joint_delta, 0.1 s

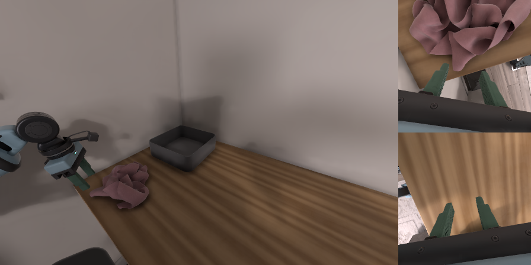R joints 147 49 -83 133 103 -87 -4, 406 -153 924, 21 14 -97, 98 -2 21, 40. L joints 142 118 -86 122 95 -97 -28, 297 561 853, 20 -4 -98, -53 -85 -7, 55. Torso joints 254. Base. Head 35 25. Camera 235 53 1187, 74 52 -42, 57 -82 0

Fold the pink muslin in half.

R499500499501499500500500 L511504471491497503419500 B500500500
